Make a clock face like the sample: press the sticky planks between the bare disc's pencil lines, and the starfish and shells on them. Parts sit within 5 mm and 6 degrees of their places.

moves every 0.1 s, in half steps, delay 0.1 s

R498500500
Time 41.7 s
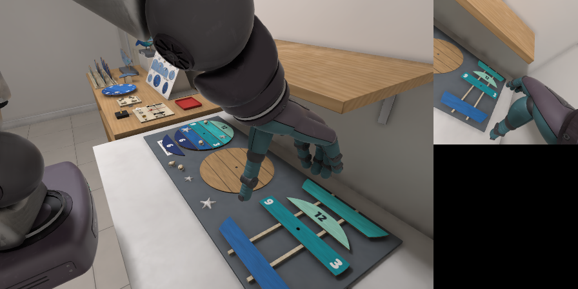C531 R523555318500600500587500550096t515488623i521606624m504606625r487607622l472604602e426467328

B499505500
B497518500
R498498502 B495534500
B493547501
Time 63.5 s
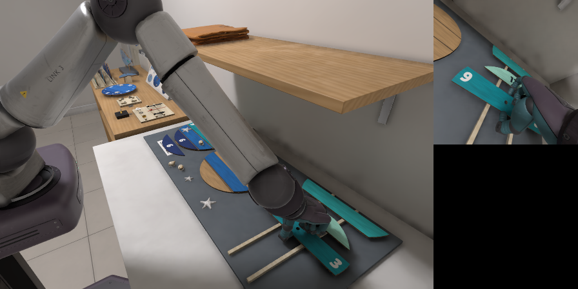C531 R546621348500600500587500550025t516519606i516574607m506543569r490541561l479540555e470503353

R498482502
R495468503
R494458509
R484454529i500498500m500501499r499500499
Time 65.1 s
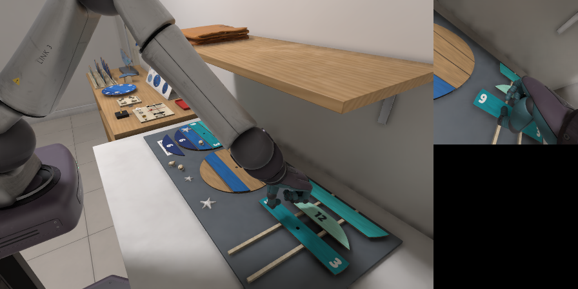C531 R539611361500600500587500549006t517531607i518559608m506543574r490540566l479539559e461493361

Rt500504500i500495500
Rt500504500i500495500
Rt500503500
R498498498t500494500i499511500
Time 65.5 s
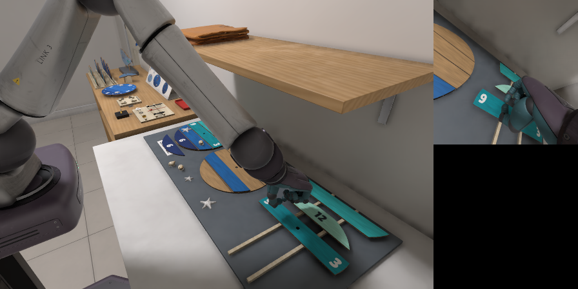C531 R539611361500600500587500549000t517535607i519553608m506543574r490540566l479539559e461493361

R501500494t499483500i497523499
R505500485t498482501i497521500
R513506468t498488501i498515500
R523510452500498500500t499493500
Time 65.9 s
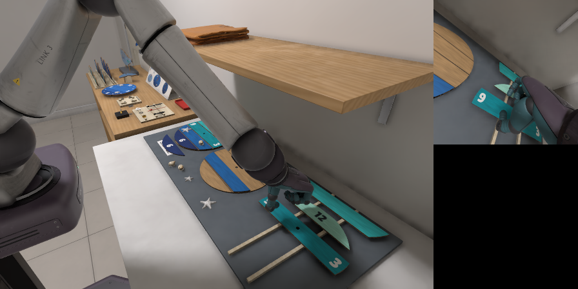C531 R540611360500600500587500549024t516519608i516574608m506543574r490540566l479539559e461494360

R527514440
R527514442
R520512455
R512508472
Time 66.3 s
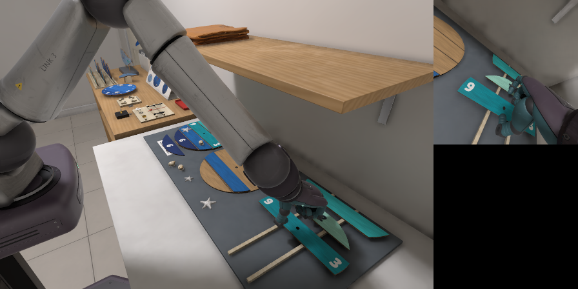C531 R544614350500600500587500550031t516515607i516579608m506543574r490540566l479539559e465498357

R505504487
hold
hold
hold
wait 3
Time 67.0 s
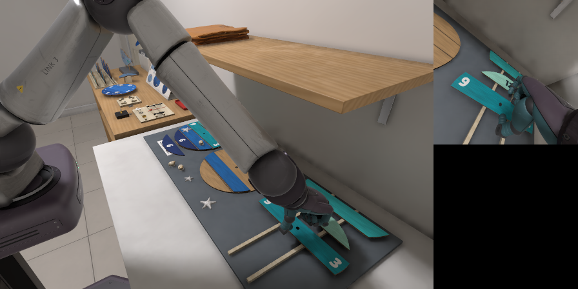C531 R546615348500600500587500550032t516515607i516579608m506543574r490540566l479539559e467500355

R498506500
R498514500500498500500
R498524500
R500526500
R498524500
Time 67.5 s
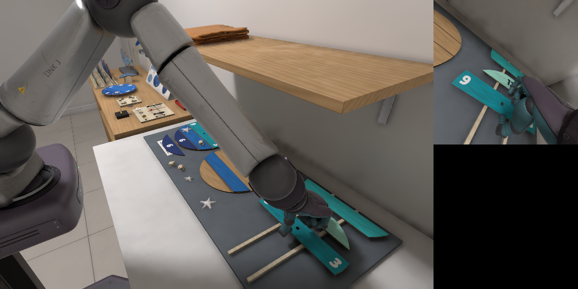C531 R546617348500600500586500550032t516515607i516579608m506543574r490540566l479539559e468501355

R498518500
R498512500
R500508502
hold
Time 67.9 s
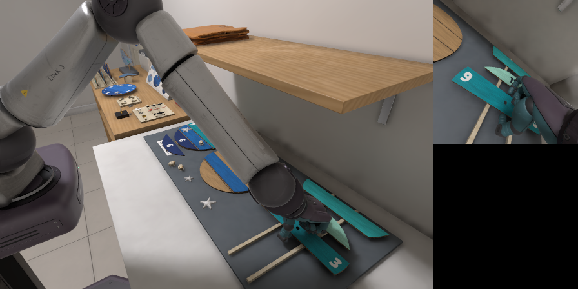C531 R546621348500600500586500550032t516515607i516579608m506543574r490540566l479539559e470503354

hold
R498498500
Rt501505499i501495499
hold
Ri501495500
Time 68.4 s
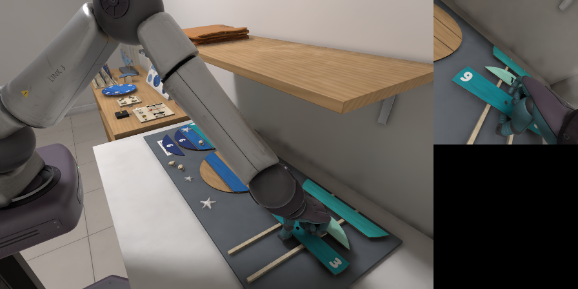C531 R546621348500600500586500550028t516517607i516576608m506543574r490540566l479539559e470504354

Ri499500500
Ri500498499m500500499r500500499
Rt500503499i501497499m500500497r500500497l500500497
Ri501496499l501500497
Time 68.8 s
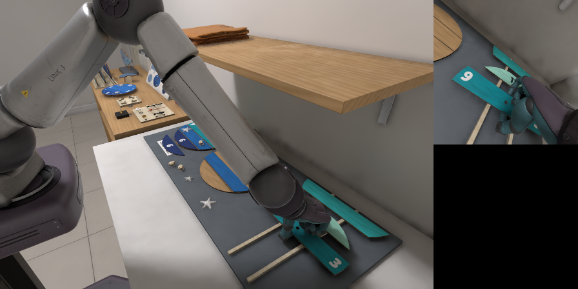C531 R546621348500600500586500550025t516519607i516575607m506543574r490540566l479539559e470504354

Rt500503499m500500497r500500497
Rm500500497r500500497l501501498
Rt500503500m500500497r500500497l500500498
Rm500500497l500500498
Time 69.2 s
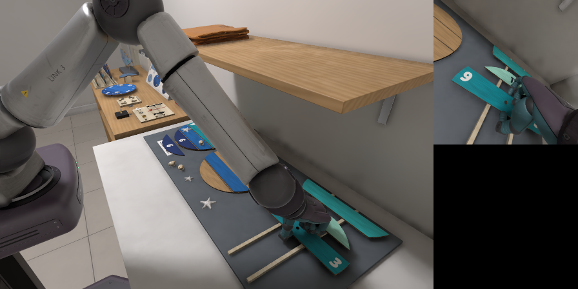C531 R546621348500600500586500550024t516520606i517574607m506543569r490540562l479540555e470504354

Rm500500497r500501498l500501498
hold
R498492500
R498482500m500501499r499501499
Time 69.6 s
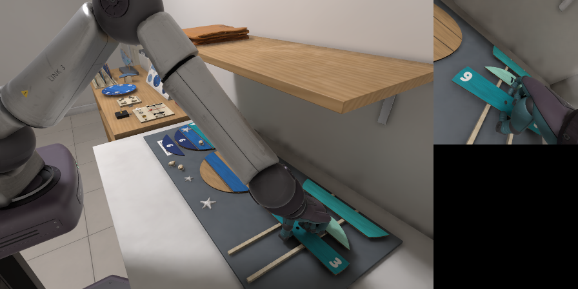C531 R546621348500600500586500550024t516520607i517574607m506543566r490541559l479541553e470503354

R495468503
R494458509
R484454529
R470458553500502500500
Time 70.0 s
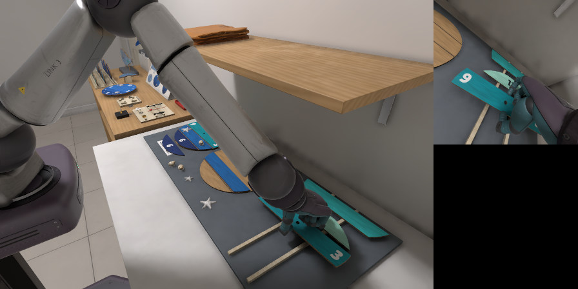C531 R545616349500600500586500551025t516520607i517574607m506544565r490541559l479541553e468501355

R455466587
R441480612500504500500e451456539
R434490629
R430496638
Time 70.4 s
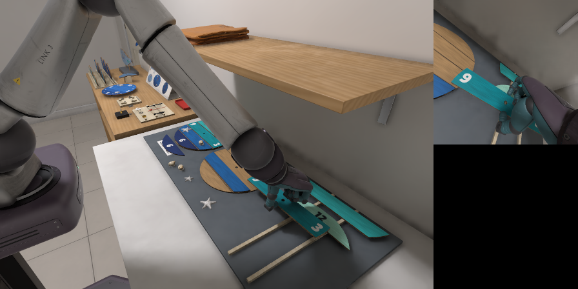C531 R538611364500600500587500549025t516520607i517574607m506544565r490541559l479541553e461494361

R427498640500502500500
R427502640500504500500
R428506638
R428512636
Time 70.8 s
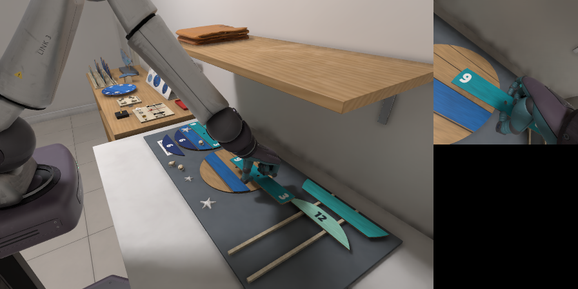C531 R526611388500600500588500547025t516520607i517574607m506544565r490541559l479541553e453488369

R435516621500502502500
R446520601
R463516568500502500500
R479512541
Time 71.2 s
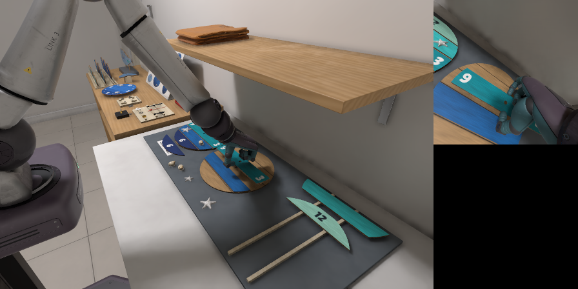C531 R516614408499600500589501546025t516520607i517574607m506544565r490541559l479541553e446488382

R490506516
hold
hold
hold
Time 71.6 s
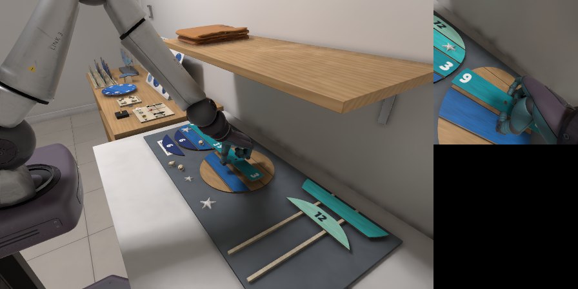C531 R514615412500600500589500546025t516520607i517574607m506544565r490541559l479541553e443490388

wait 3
Re492506517
Re482510535
Re472518553
Re466524564
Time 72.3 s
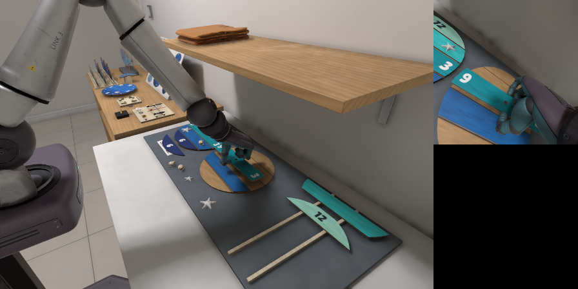C531 R514615412500600500589500546025t516520607i517574607m506544565r490541559l479541553e442490390

Re460534571
Re457542579
Re454550582
Re452560584
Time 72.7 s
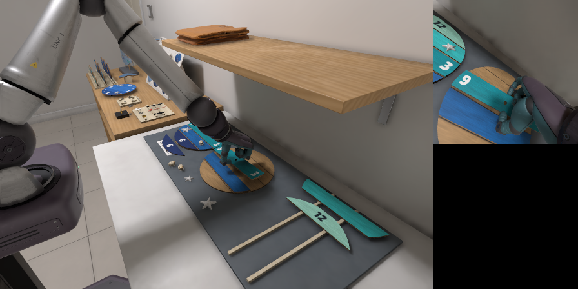C531 R514615412500600500589500546025t516519607i517574607m506544565r490541559l479541553e436495402

Re450570583
Re448582583
Re448592581
Re451604576
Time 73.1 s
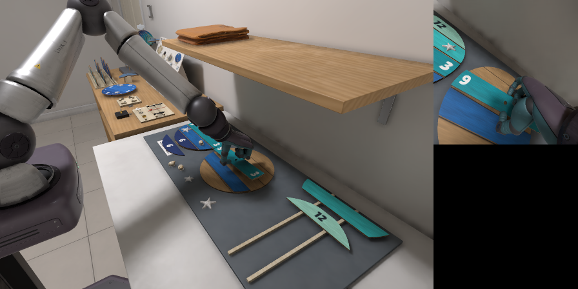C531 R514615412500600500589500546025t516519607i517574607m506544565r490541559l479541553e427506416

Re458600563
hold
Re488536518
hold
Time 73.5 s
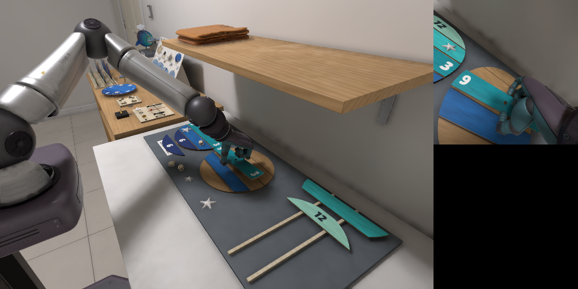C531 R514615412500600500589500546025t516519607i517574607m506544565r490541559l479541553e420522427

Rt501504499i500497500r500501499
hold
hold
R500504498
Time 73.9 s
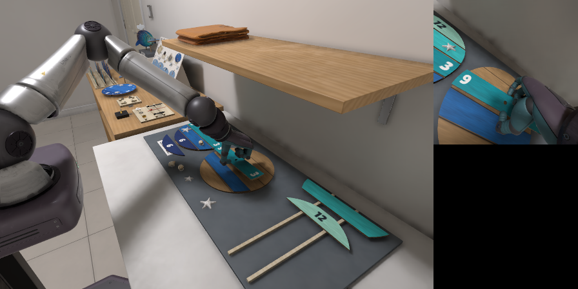C531 R514615412500600500589500546025t517520607i517574608m506544565r490542558l479541553e420524428

R500512498502502498500
R500520498
R500524498
R500522498
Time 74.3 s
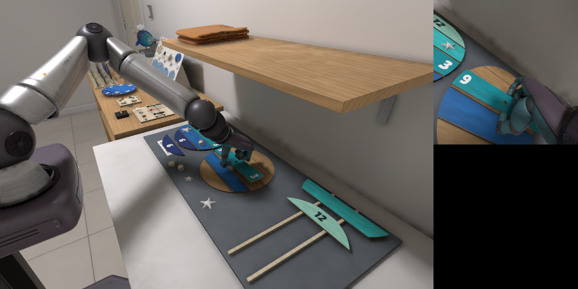C531 R514618412500600500589499546025t517520607i517574608m506544565r490542558l479541553e420525428

R500518498
R500510498
R498506498t500503499
Rt500501500i500499500
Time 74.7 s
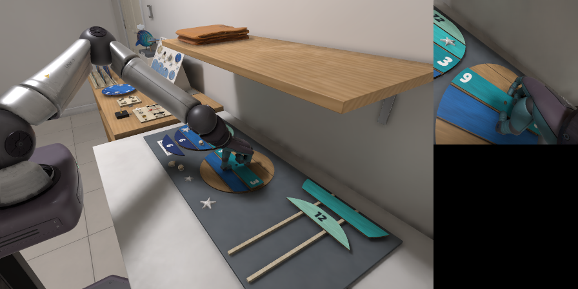C531 R514621412500600501589499545025t517520607i517574608m506544565r490542558l479541553e421527429

Rt500499500i500501500
Rt499497500i500503500
Rt499495501i500504500
Rt499496501
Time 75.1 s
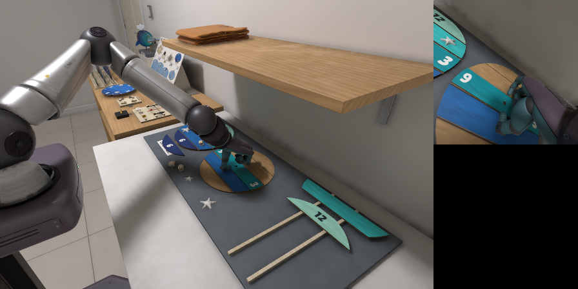C531 R514621412500600501589499545027t516518606i516576608m506544565r490542558l479541553e421527429

hold
Rt499497500
hold
Rt500497500
Rt501497500
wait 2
R498498498t501498500
R498496498t501504500i500495500m500499509r500498508l500498507
R498494498t501507500i500499500
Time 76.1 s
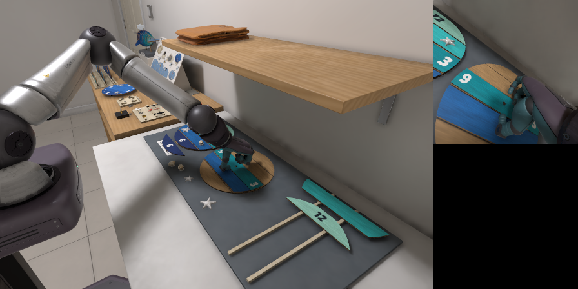C531 R514621412500600500589500545032t516515607i516578608m506544565r490542558l479541553e421527428

Rt500506499i500496499m500500505r500499505l500499504
R500496498t500509497i501492497m500500498r500501498l501501498
Rt500502499i500495500m500500501r500500501l501500500
Rt500501500i500496501
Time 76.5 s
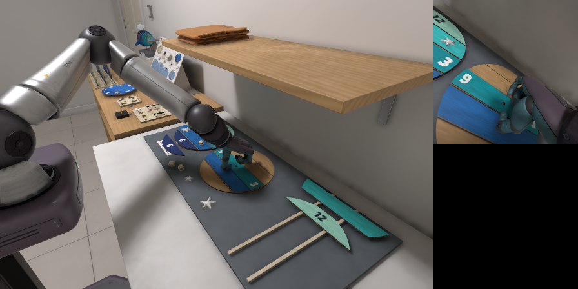C531 R514620412500600501589499545021t516522606i517572607m506544572r490540564l478539558e421526428

Ri500498502
Rt500502500i500498500l500500501
Rt500501500i500498499
Rt501506498i501493497m500500498r500501498l500501498
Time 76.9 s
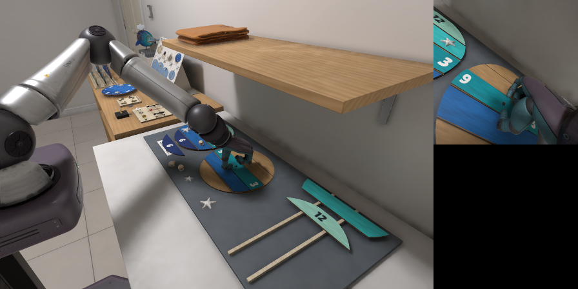C531 R514620412500600501589499545017t516524606i517568608m506543574r490540566l479539560e421526428

R498500498t500501500i500498500m500500499r500500499l500500499
R498504498t501505499i501495499m500500498r500500498l500500499
R498512498t500499501i499504501m500500501r500500501l500500501
R500516498e503520505
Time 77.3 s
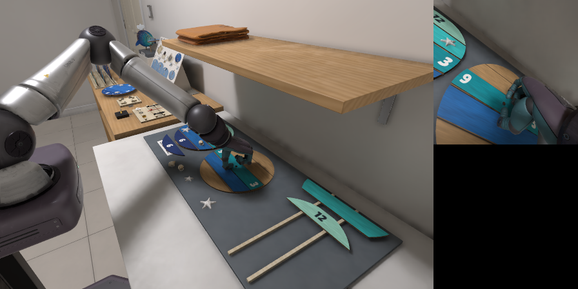C531 R514620412500600501589499545010t517528605i518563606m506543572r490540565l478539558e421527428

R500520498i499504501
R498520498
R498522498i499502502
R498522498i499503503
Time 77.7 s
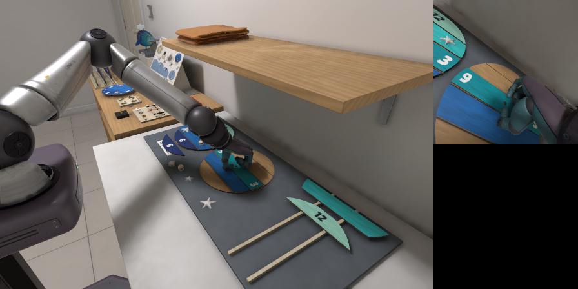C531 R514621412501600501589499545012t517527604i518566606m506543574r490541566l478539559e421528429

Rt500498503
hold
Ri499504504
hold
Rt500497504
Ri499505505
R498514498t500497504
R498502498t500497505i498506505
R498484498i498507505
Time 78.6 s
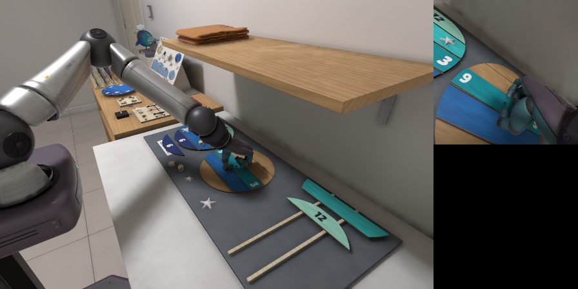C531 R514621412501600501589499545012t517527605i518566607m506543574r490541566l478539559e421528429

R498466498t500494504i498509504e491476494
R499454496t500494503i499508503e487470493
R499448496t500499498i500501498e488466491
R497462497t500502497i501496497e489474494
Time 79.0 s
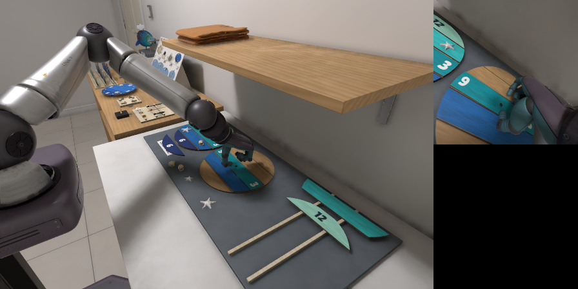C531 R514616412500600500589499545022t517522610i516574611m506543574r490541566l478539559e420525428

R498478498t500502497
Ri501497498
Ri500499499
hold
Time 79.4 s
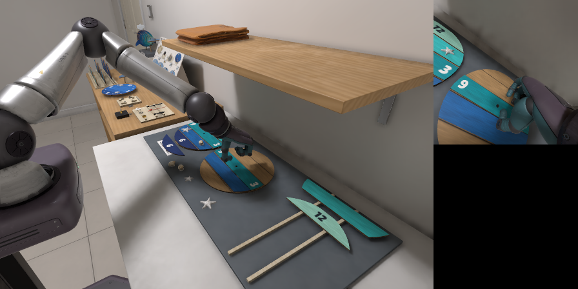C531 R514612412500600500589499545018t517524607i517570608m506543574r490541566l478539559e419521427

hold
hold
hold
hold
R501500496
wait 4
Re494522511
Re485550521
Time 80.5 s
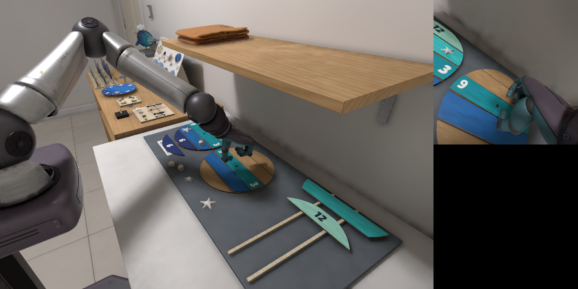C531 R514612412500600501589499545018t517524607i517570608m506543574r490541566l478539559e419521427

Re479576530
Re477586530
Re480594526
Re481598523
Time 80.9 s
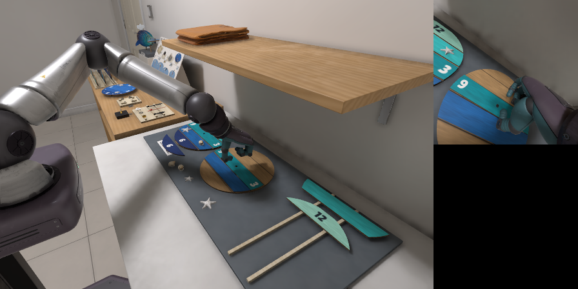C531 R514612412500600500589499545018t517524607i517570608m506543574r490541566l478539559e416532431

Re486590516
hold
hold
hold
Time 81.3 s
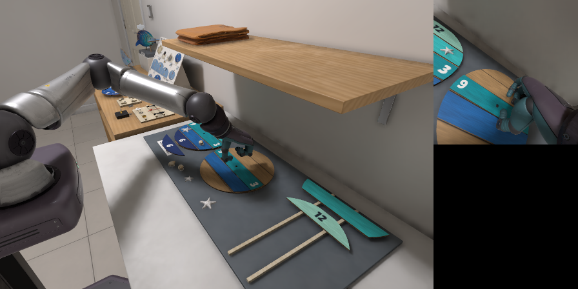C531 R514613412500600500589500545018t517524607i517570608m506543574r490541566l478539559e414546434

hold
R506498493t499494500i499507500
R513496486500500502500t499491501i499509501e521506496
R537494469500498502500e547506492
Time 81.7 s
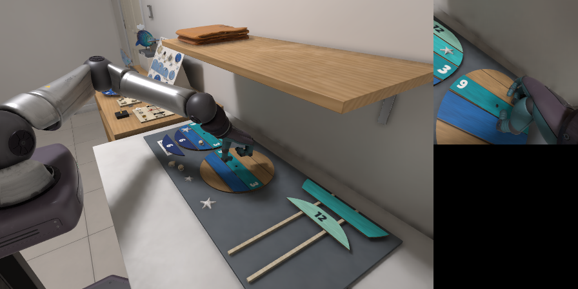C531 R515612412500600501589499545023t517521607i516574608m506543574r490541566l478539559e414547434

R562494450e582506481
R591494425500498500500e611504468
R611492411e633502452
R623494401500498500500e644508437
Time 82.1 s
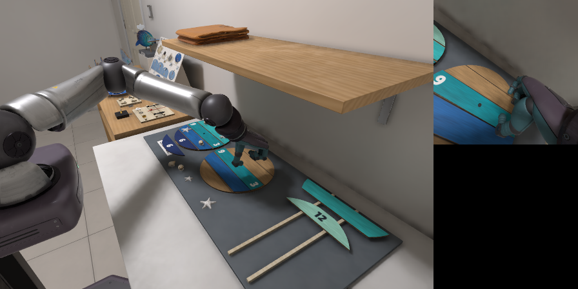C531 R526612403499600500589500546031t516515608i516578609m506543574r490541566l478539559e426548431

R628494398500496498500e643508424
R628498396e639512411
R628500396500496498500e632512399
R626506398e626518388
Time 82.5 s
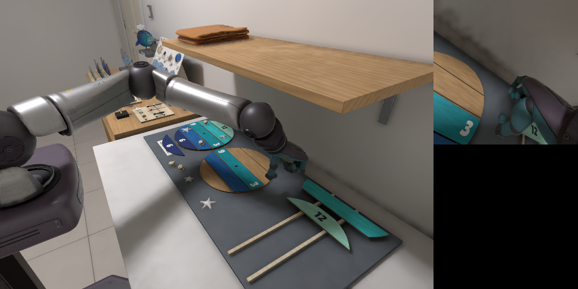C531 R548611386499600500588501548031t516515608i516578609m506543574r490541566l478539559e450549419

R624510399e615522379
R609514411500498498500
R591516425
R562514450
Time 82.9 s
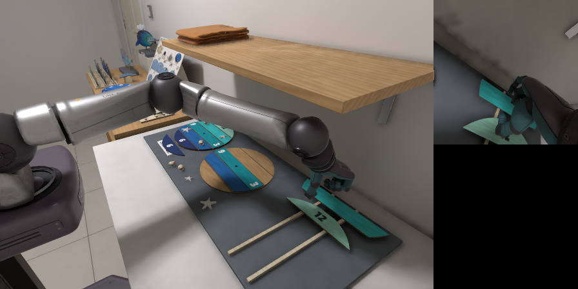C531 R569613369499600500587501550031t516515608i516578609m506543574r490541566l478539559e470552400

R537510471
hold
R505502497
hold
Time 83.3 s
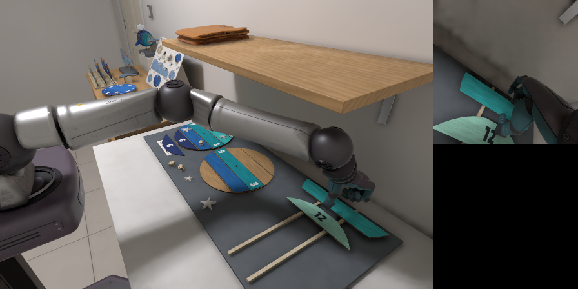C531 R575615364500600500587500550031t516515608i516578609m506543574r490541566l478539559e476554389

hold
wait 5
R498498502
hold
hold
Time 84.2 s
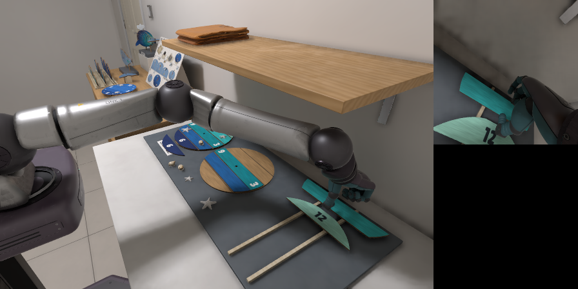C531 R575615364500600500587500550031t516515608i516578609m506543574r490541566l478539559e476554389

hold
R498504500
R498512500
R498520500
R496524499
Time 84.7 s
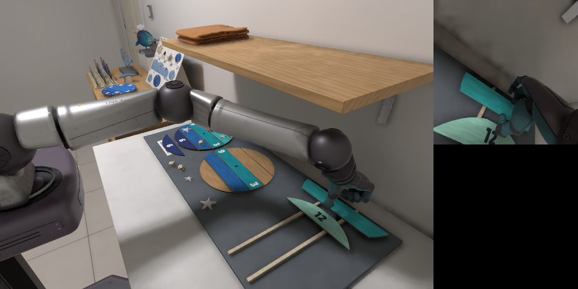C531 R575616365500600500587500550031t516515608i516578609m506543574r490541566l478539559e476554390

R496522499
R498518500
R498512500
R498508500
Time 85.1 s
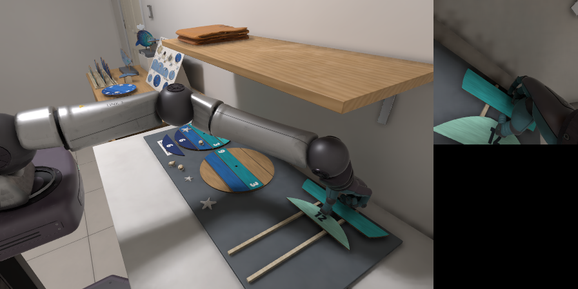C531 R575620365500600500587500550031t516515608i516578609m506543574r490541566l478539559e476556389

hold
R498502500t500503499i500496499
Rt500504499
hold
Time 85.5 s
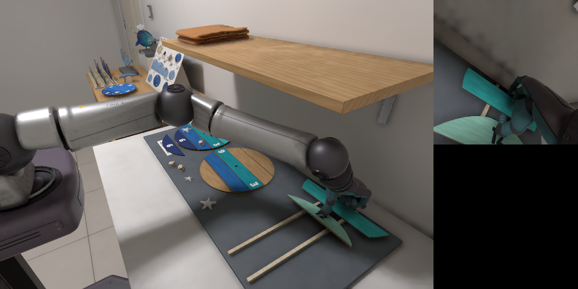C531 R575621365500600500587500550029t516516607i516576608m506543574r490541566l478539559e476556389

Rt501505500i501495500
Ri501495500
Rt500500499i500499500
Rt500502499i500498499m500500499r500500499l501500499
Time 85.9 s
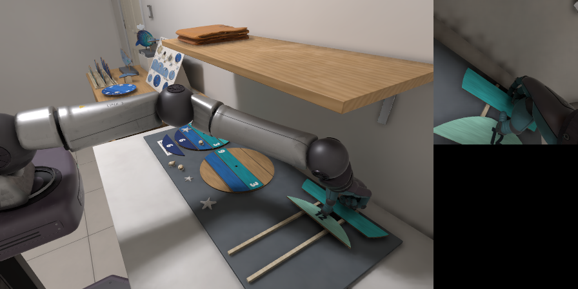C531 R575621365500600500587500550024t516519607i517573608m506543574r490541566l478539559e476556389

Rt500503499i500497498m500500497r500500497l501500497
hold
Rm500500497r500500497l500500498
Rm500500497r500500497l500500498
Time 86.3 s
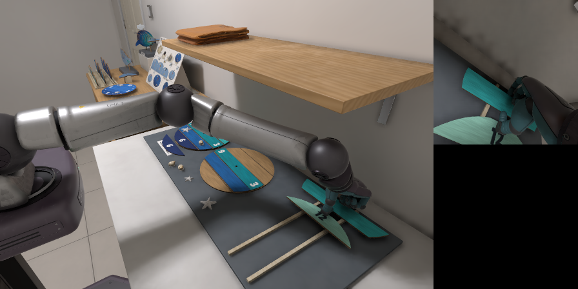C531 R575621365500600500587500550024t516519606i516574607m506543571r490540563l479539557e476556389

Rm500500497l500500498
Rm500500497r500500497l500501498
hold
Rm500501498r500501498l500501498
R498496500
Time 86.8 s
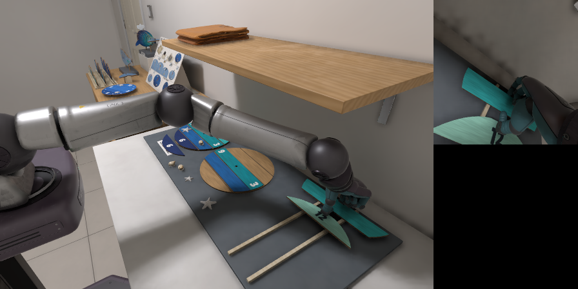C531 R575621365500600500587500550024t516519606i516574607m506543567r490540559l478540554e476556389

R498488500
R498476500
R496462499
R482454496500506500500
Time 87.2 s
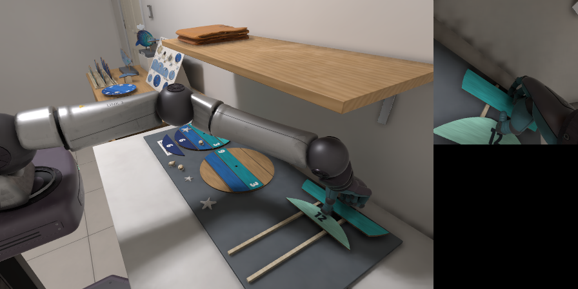C531 R575620365500600500587500550025t516520607i516574607m506544566r490541558l478541553e476556390

R463452492502514500500
R435462488502526500500e458478565
R409474485500538500500e441484584
R388486480500548500500e424488596
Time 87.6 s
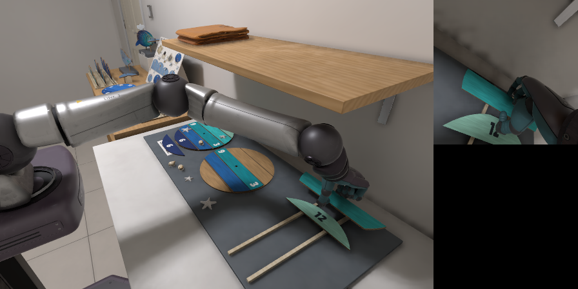C531 R570612364500600501590500543025t516520607i516574607m506544566r490541558l478541553e473551395

R376492478500552502500e417490595
R372496477500554502500e412494590
R372498477498554502500e409496581
R370502477498554502500e407500574
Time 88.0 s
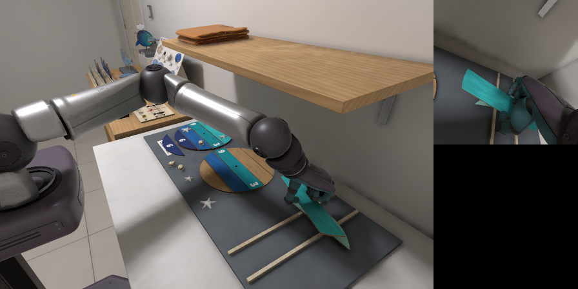C531 R550610361500600501599500516025t516520607i516574607m506544566r490541558l478541553e459549411

R370502477500556502500e404498568
R370510477500556502500e406500558
R372518477500554500500e405506552
R382528477500550502500e410510546
